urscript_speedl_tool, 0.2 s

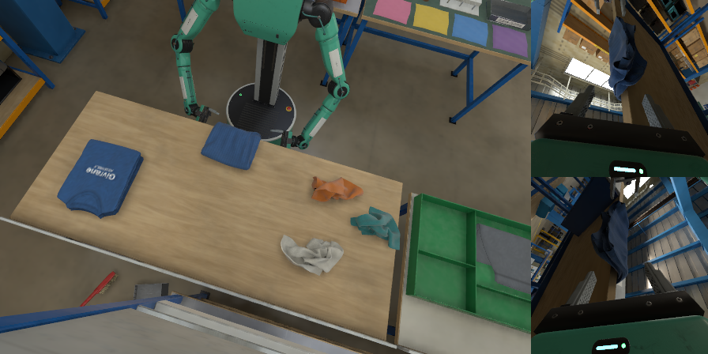R -203 1393 913, 73 -34 -60, 37 -53 76, 85. L 143 1389 802, -93 -34 -12, -8 52 -85, 84. Base. Camera 2123, 7 93 37, 100 -8 0

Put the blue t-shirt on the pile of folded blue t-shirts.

speedl(in_tool([0.007, -0.013, 0.061, -0.08, -0.05, -0.11]), a=5) # right
rq_move(40) # right
speedl(in_tool([0.012, 0.010, 0.065, 0.07, -0.05, 0.10]), a=5) # left
rq_move(40) # left
set_base([0.000, 0.000, 0.00])
